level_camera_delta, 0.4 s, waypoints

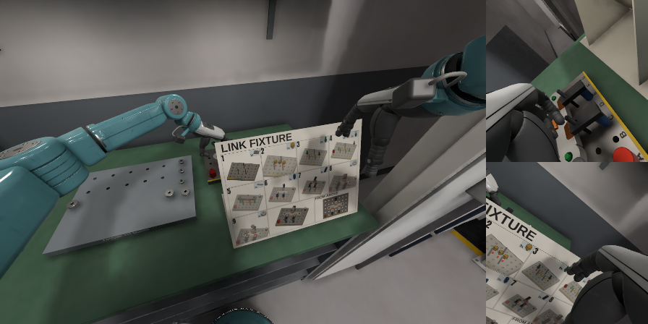R 218 199 245, 0 100 0, 3 0 100, 96, tips 15 -12 123, 21 106 124, 4 106 125. L -98 399 459, 0 100 1, -93 1 -38, 31, tips 16 -13 111, 16 -76 108, 6 -43 75. Base. Camera 496, 0 69 72, 100 0 0

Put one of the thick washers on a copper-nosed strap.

R500500500 L362538479499484501487t501490495i501508500m500500500 B500500500
